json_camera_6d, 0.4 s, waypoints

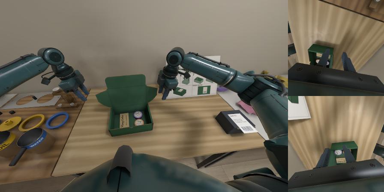R 100 -9 527, -12 70 70, 26 70 -66, 42. L -309 -2 505, 19 70 69, -15 -67 72, 40. Base. Head -10 43. Camera 535, 0 -73 -68
{"right": {"position": [0.100, -0.009, 0.527], "rotation": [0.958, -0.102, 0.269, 0.261, 0.703, -0.662], "gripper": 0.042}, "left": {"position": [-0.309, -0.002, 0.505], "rotation": [-0.971, 0.240, 0.018, -0.154, -0.673, 0.723], "gripper": 0.040}, "base": [0.000, 0.000, 0.000], "head": [-0.176, 0.750]}

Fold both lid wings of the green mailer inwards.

{"right": {"position": [0.055, -0.041, 0.548], "rotation": [0.971, 0.037, 0.238, 0.153, 0.668, -0.728], "gripper": 0.035}, "left": {"position": [-0.237, -0.008, 0.511], "rotation": [-0.971, 0.240, 0.018, -0.153, -0.673, 0.724], "gripper": 0.035}, "base": [0.000, 0.000, 0.000], "head": [-0.173, 0.749]}
